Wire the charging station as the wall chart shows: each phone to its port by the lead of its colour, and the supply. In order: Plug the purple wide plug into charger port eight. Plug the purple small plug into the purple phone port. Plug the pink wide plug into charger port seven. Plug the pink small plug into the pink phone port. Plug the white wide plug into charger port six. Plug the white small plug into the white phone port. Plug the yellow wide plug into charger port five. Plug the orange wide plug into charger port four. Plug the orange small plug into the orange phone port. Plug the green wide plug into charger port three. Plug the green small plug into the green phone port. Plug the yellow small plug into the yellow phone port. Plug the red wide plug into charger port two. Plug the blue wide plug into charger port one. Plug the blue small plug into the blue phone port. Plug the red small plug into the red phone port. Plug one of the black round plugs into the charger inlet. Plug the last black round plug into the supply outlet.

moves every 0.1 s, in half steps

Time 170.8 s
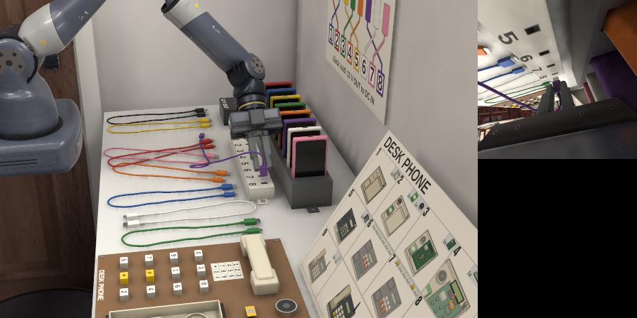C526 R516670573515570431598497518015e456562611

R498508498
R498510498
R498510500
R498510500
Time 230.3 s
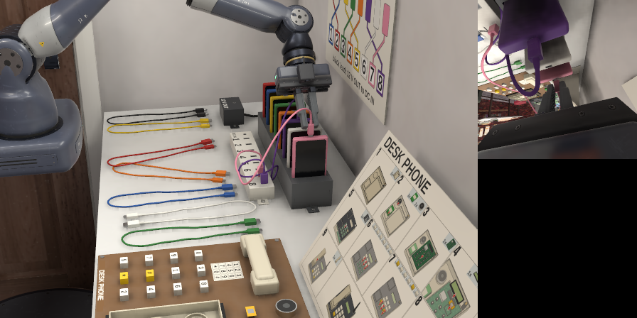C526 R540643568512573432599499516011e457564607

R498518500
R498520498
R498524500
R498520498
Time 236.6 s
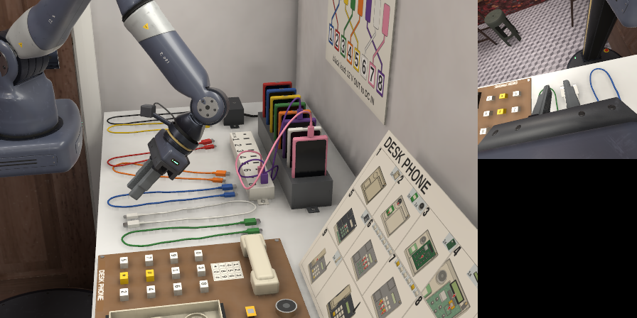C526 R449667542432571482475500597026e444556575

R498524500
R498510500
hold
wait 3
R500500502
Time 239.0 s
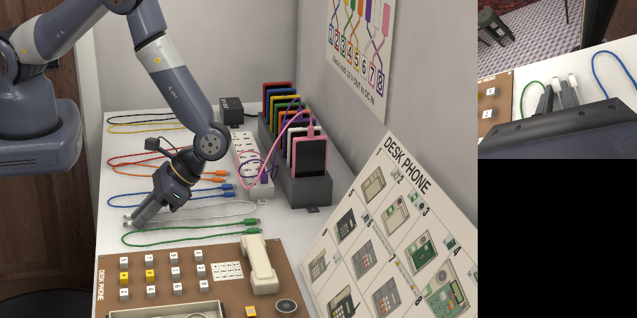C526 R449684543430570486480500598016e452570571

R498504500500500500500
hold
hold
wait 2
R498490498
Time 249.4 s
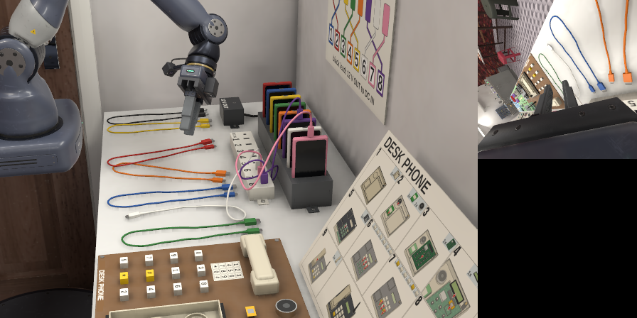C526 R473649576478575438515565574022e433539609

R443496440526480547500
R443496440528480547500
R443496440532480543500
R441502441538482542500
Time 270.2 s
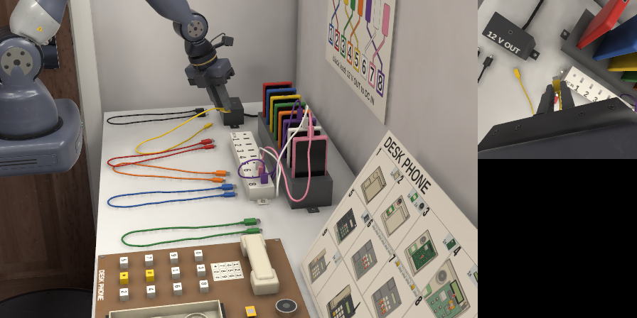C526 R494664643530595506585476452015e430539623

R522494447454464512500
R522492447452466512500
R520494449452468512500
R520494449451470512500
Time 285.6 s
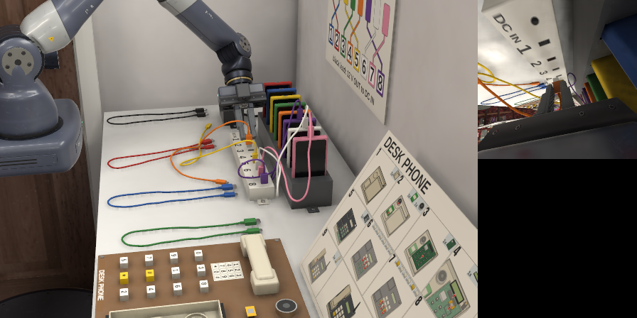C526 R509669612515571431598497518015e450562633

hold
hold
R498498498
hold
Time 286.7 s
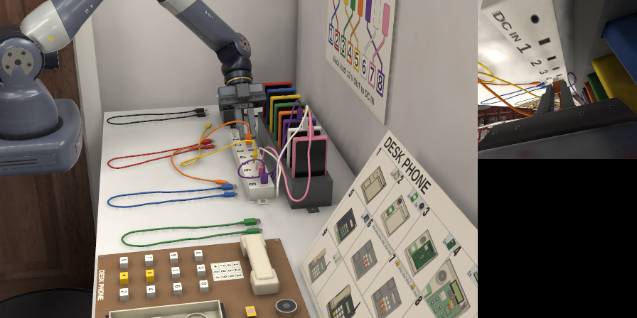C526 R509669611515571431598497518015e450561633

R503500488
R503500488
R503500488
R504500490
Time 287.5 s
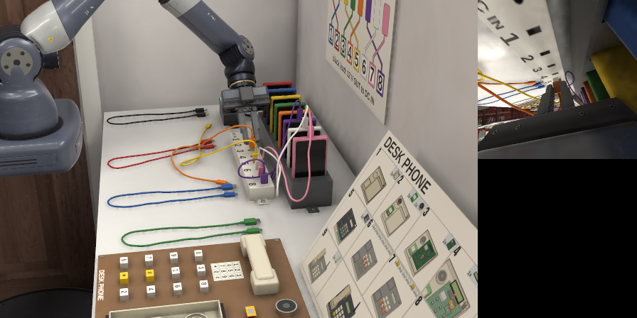C526 R511670607515571431598497519015e452562631

R502506492498500500500
R502508494
R500508498
R498508498
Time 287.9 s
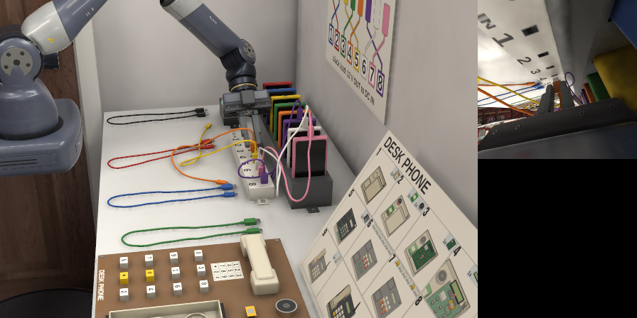C526 R512671606515570430598497519015e453564630

R498508498
R498508498
R498510500
R498512498
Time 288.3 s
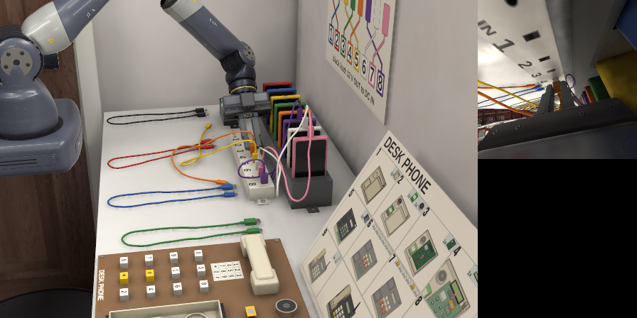C526 R511673606515570430598497519015e454565631

R498514498
R500516498
R500520498502500500500
R500520496
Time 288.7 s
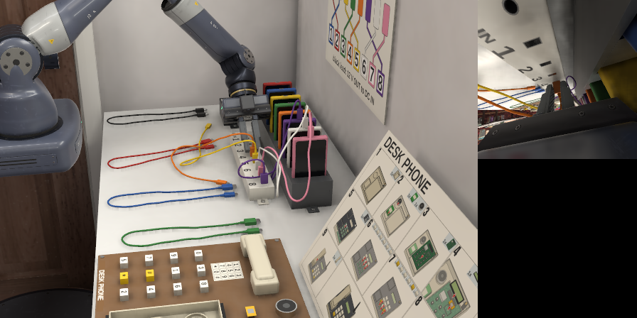C526 R511675606515569430598497518015e454566631

hold
hold
R500506498502500500500
R500500500500500500510
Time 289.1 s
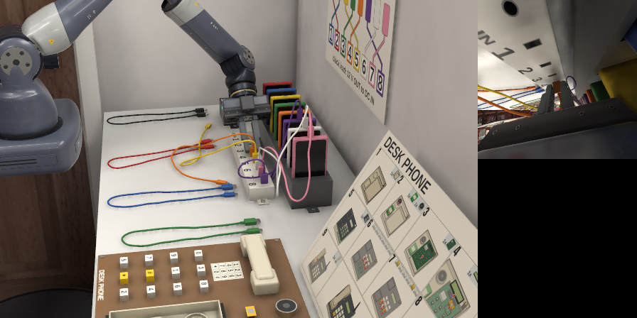C526 R511675606515569429598497518015e454567632

R500498500
hold
hold
hold
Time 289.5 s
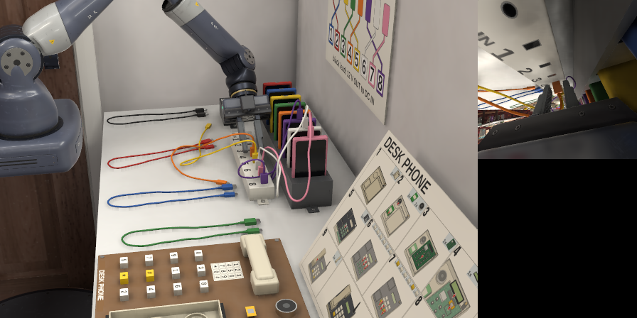C526 R512675606515569429598497518025e454567632

R498498498
hold
hold
R494488508500500500495
R489474521502500498500
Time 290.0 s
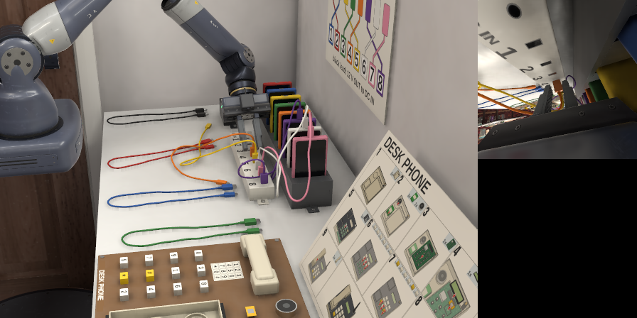C526 R511673608515569429598497518020e454566632

R479448531506498496500
R472428535512500491500
R471426523525508483500
R478438505539514474500
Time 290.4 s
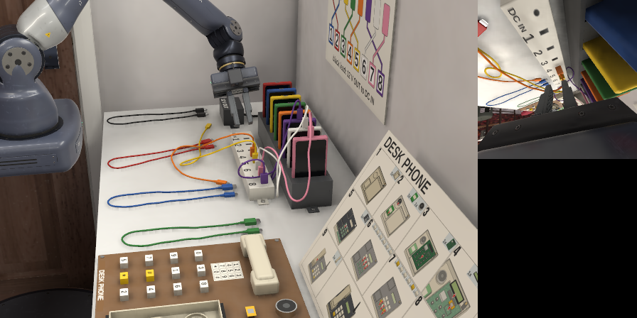C526 R506659614521576439598485514020e444553631

R484448495547520470500
R486456491549524468500
R487460489547528468500
R489458486547528470500
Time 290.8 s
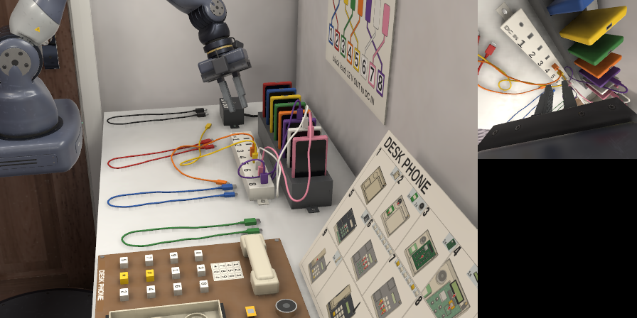C526 R503650612532588464591461487020e430538620

R489458482545528470500
R489460480543530468500
R487464479543532468500
R487468475541532472500
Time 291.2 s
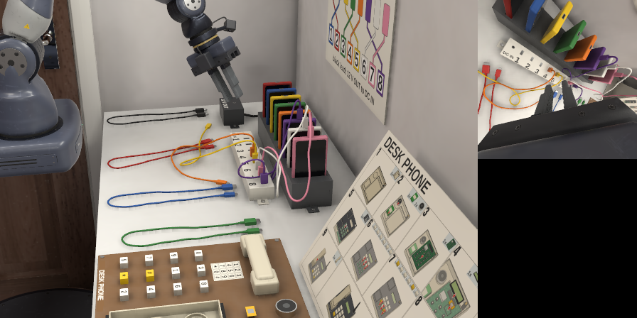C526 R500642608546587484574452453020e417530611

R485476469539534474500
R482486467535534476500
R483498469531530481500
R485506471529528485500
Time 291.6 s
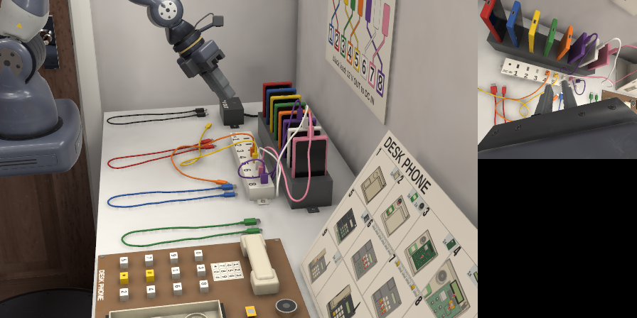C526 R497640601558581493551458425020e409527606

R487514475525526487500
R487518479524526489500
R487522479522526489500
R489522478524526489500
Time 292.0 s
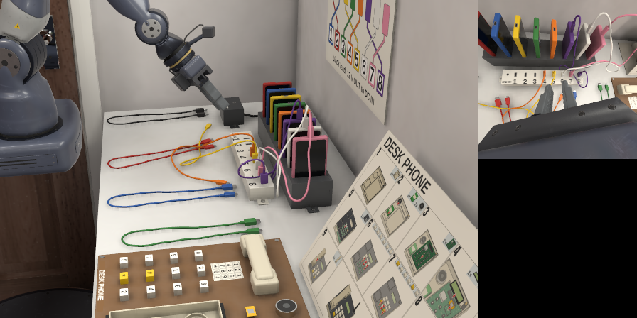C526 R494644597564577495531469410020e411528604

R491524478524526489500
R491528480524526489500
R489534476525532487500
R489540474527536487500
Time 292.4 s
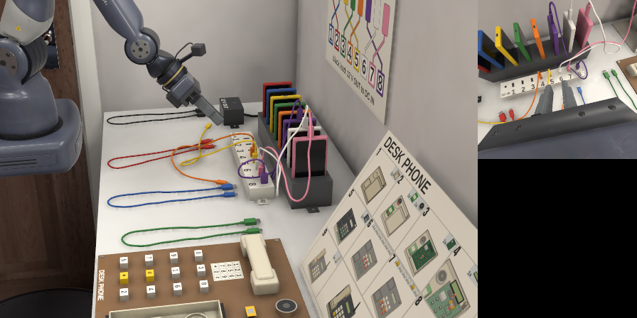C526 R492651592569572494507485401020e417530601

R491554470528538489500
R493564470524536491500
R499564478514522497500
R505560488506510502500
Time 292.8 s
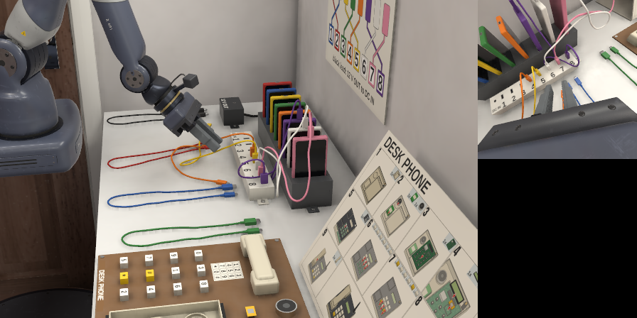C526 R492664587571570490486500401020e432539597

R508544494502504502500
R504524498
R502510500
hold
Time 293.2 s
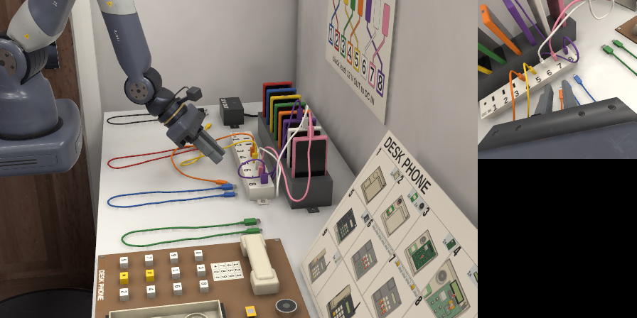C526 R493669586570570489485500401020e439544595

hold
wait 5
R498510502500502500500
R498520504500504500500
R500532504500510500500
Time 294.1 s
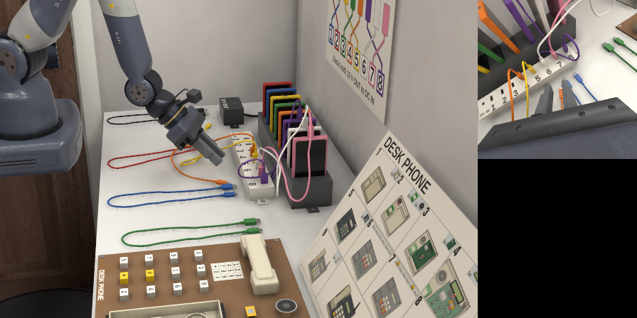C526 R493671587570570489484500401020e441546596

R498540504500514500500
R498542504500514500500
R498540502500512500500
R496534500
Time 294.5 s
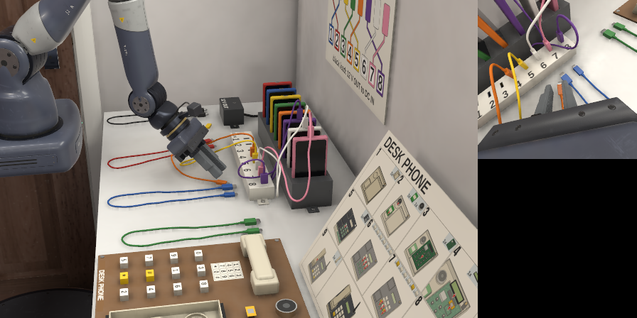C526 R493680588569571482474500403020e450554599

R496526500
R498516500
R500510500
hold
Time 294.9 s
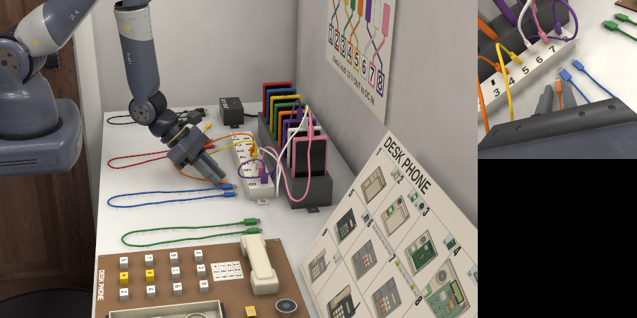C526 R493684588569570481473500404020e453558599

hold
R500504500500502502480
hold
hold
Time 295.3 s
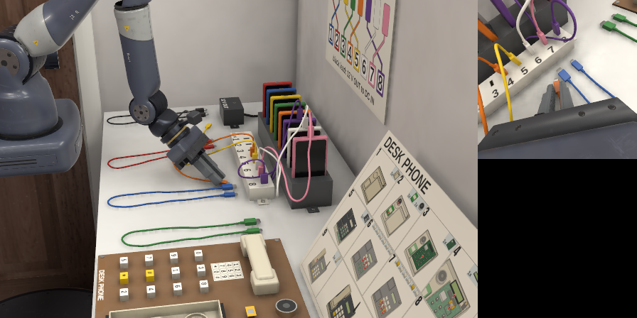C526 R493684587568571480472500404012e453558600

R500502502502498500500
hold
hold
hold
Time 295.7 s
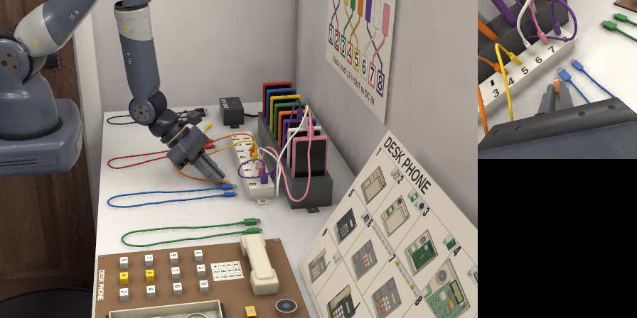C526 R493684588568571481473500404011e453558599

R500490502
R500470502
R500440500498494500500
R500416500494486500500
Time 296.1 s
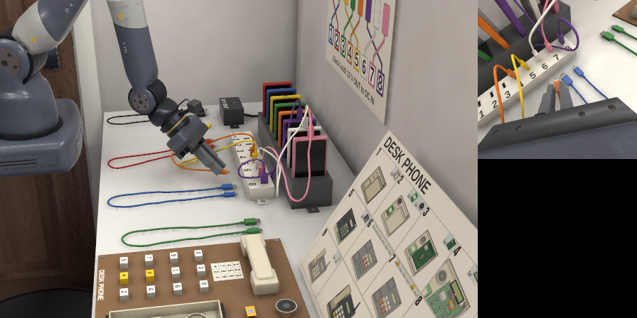C526 R493675588569571482476499403011e447552599

R500412502488474509500
R502422504481462517500
R504438504479460519500
R506452504479464519500
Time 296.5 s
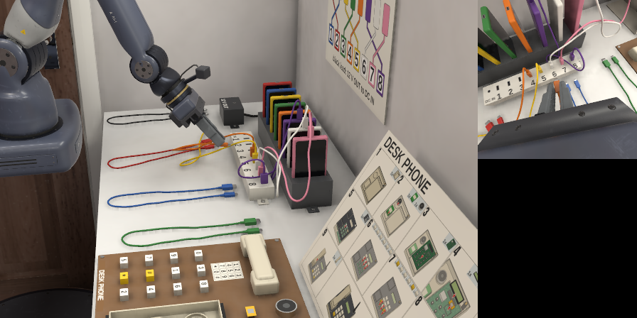C526 R493661589565575489500486401011e429537599

R508462504481468517500
R508468506483470513500
R508472504483472513500
R510472506483474513500
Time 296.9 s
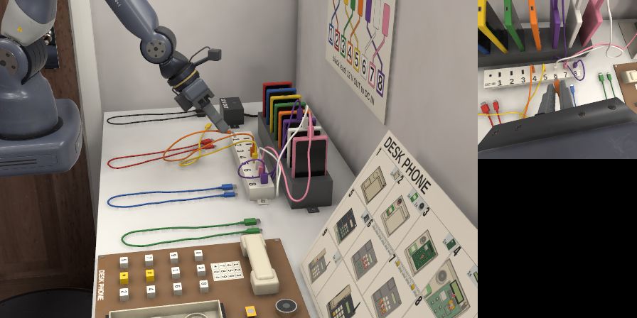C526 R495653590557582492527472408011e421532600

R512474505481474513500
R514474503481472513500
R516472505479470515500
R518472507477468517500
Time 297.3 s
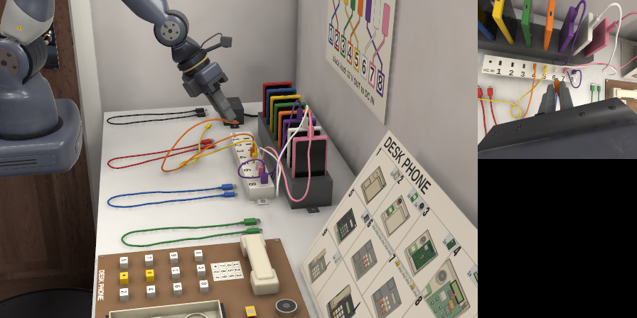C526 R499647591550586490550462422011e417531602

R522470507471466519500
R526470507467464522500
R528470507465462524500
R530472507465464526500
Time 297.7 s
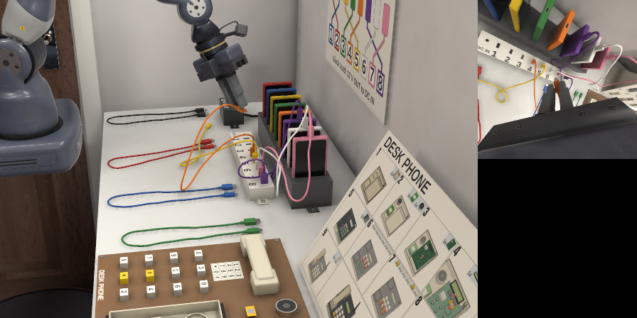C526 R504642592540590482572457445011e419531605

R532472509463464528500
R533476513461466528500
R533476515461466530500
R533478515461470530500
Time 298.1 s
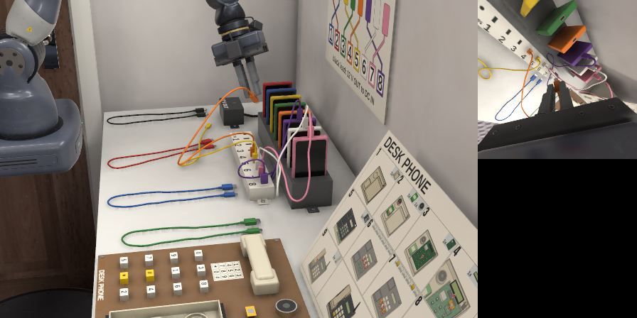C526 R512635595526589463593466483011e426535610

R533482517459472532500
R533486521459474532500
R535492524459478532500
R539496530459480532500
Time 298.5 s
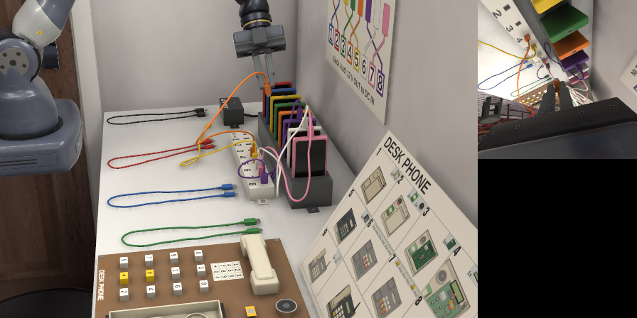C526 R520633600514579440599489508011e438544618

R546506536467484524500
R550516538479490513500
R543524532490494506500
R535526524
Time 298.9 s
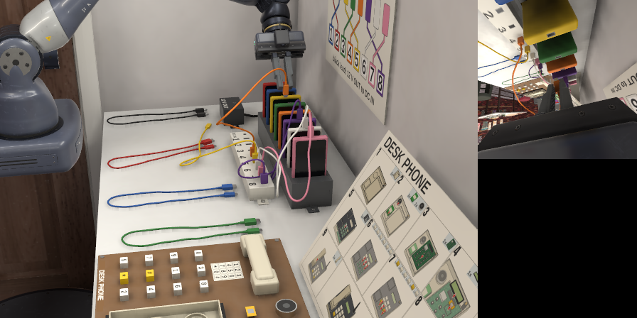C526 R530636607510571430599501515011e450558627

R523520517500498498500
R512514509
R504506504
hold
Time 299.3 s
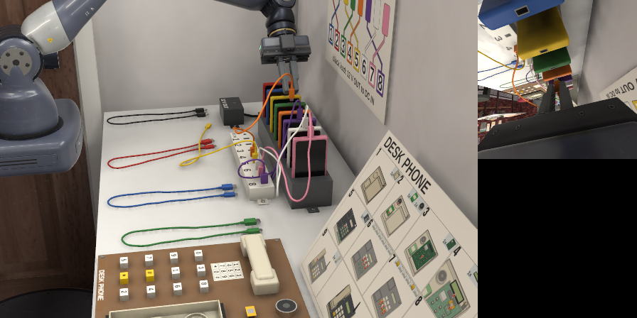C526 R533639610511571430599500516011e453563628

hold
hold
hold
hold
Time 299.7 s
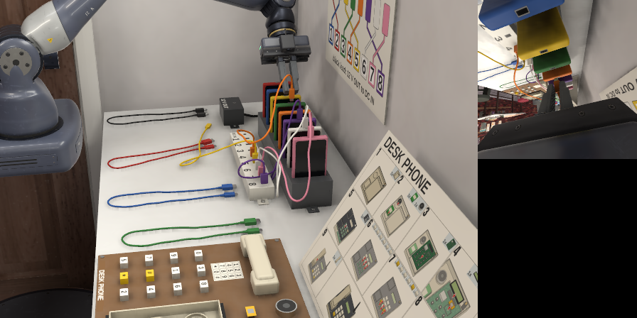C526 R533639610511571430599500516011e453563628

hold
R498498496
hold
hold
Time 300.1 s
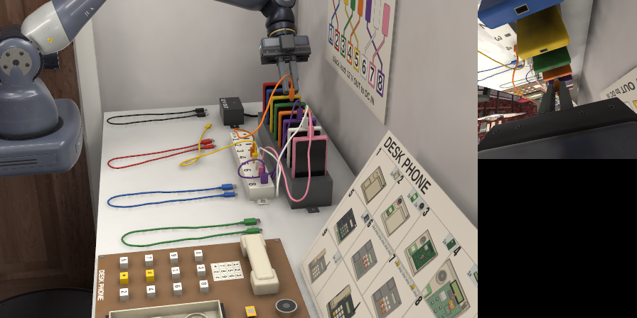C526 R533639610511571430599500516011e453563628

hold
hold
R500498498
R500498494
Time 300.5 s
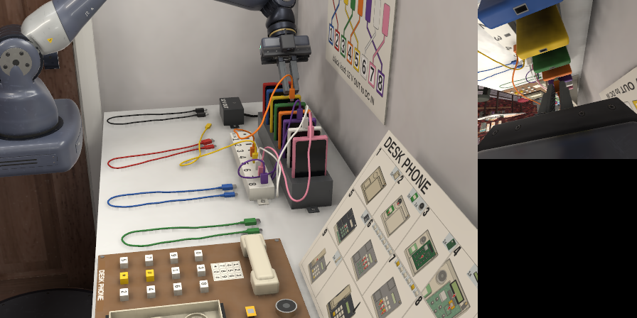C526 R533639610511571430599500516011e453563628

R499500488
R499500488
R501500488
R501498488
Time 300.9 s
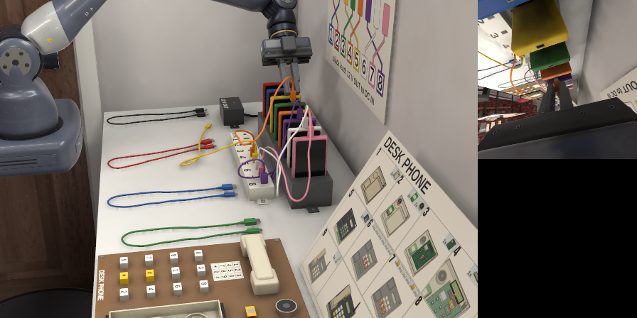C526 R534640607511571430599500516011e453563627

R499500488
R499500488
R499500488
R501498488
